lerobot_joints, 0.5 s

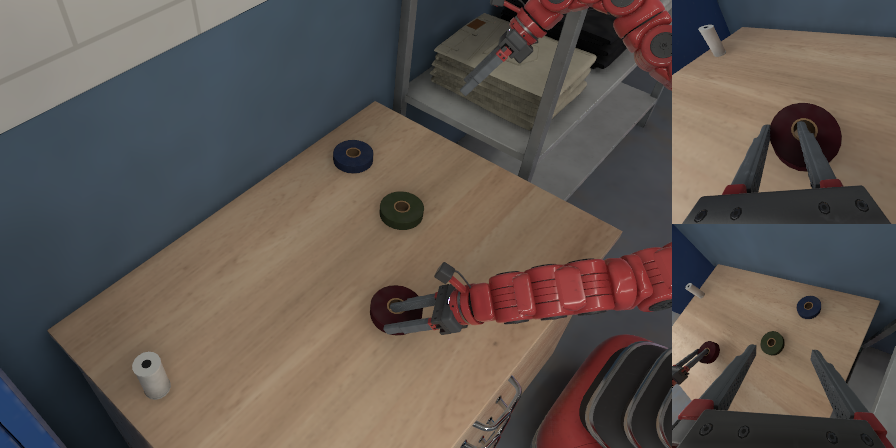R joints 21 13 -27 20 -13 -33 162, 706 29 280, 40 50 -77, 41 -85 -34, 80. L joints 50 -1 -7 23 15 -15 143, 541 457 62, 72 34 -61, 42 -91 0, 38. Torso joints 660. Camera 201 991 1009, 45 -50 -74, -74 -67 0
{"right_j1.pos": 21.3, "right_j2.pos": 12.8, "right_j3.pos": -27.0, "right_j4.pos": 19.8, "right_j5.pos": -13.2, "right_j6.pos": -33.0, "right_j7.pos": 162.3, "right_grip.pos": 100, "left_j1.pos": 49.9, "left_j2.pos": -0.5, "left_j3.pos": -6.8, "left_j4.pos": 23.3, "left_j5.pos": 15.3, "left_j6.pos": -15.1, "left_j7.pos": 142.5, "left_grip.pos": 48, "t1.pos": 659.8}

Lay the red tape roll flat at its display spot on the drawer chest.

{"right_j1.pos": 21.3, "right_j2.pos": 12.8, "right_j3.pos": -27.0, "right_j4.pos": 19.8, "right_j5.pos": -13.2, "right_j6.pos": -32.9, "right_j7.pos": 162.3, "right_grip.pos": 100, "left_j1.pos": 52.5, "left_j2.pos": -0.6, "left_j3.pos": -5.0, "left_j4.pos": 21.4, "left_j5.pos": 20.4, "left_j6.pos": -12.6, "left_j7.pos": 140.6, "left_grip.pos": 36, "t1.pos": 659.9}
